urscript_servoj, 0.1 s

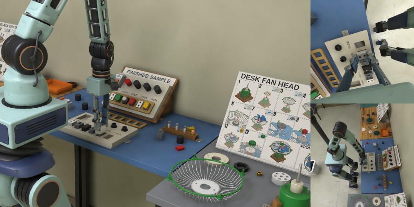R joints 19 27 10 141 -19 14 -81, 328 -48 69, 0 0 -100, -100 1 0, 31. Torso joints 401. Base. Camera -805 -987 704, 79 50 -35, 54 -84 5
servoj([0.3276, 0.4692, 0.1781, 2.4556, -0.3372, 0.2359, -1.4055])
rq_move(198)
set_torso([0.401])
set_base([0.000, 0.000, 0.0000])

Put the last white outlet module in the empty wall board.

servoj([0.3183, 0.4808, 0.1682, 2.4543, -0.3423, 0.2247, -1.4003])
rq_move(255)
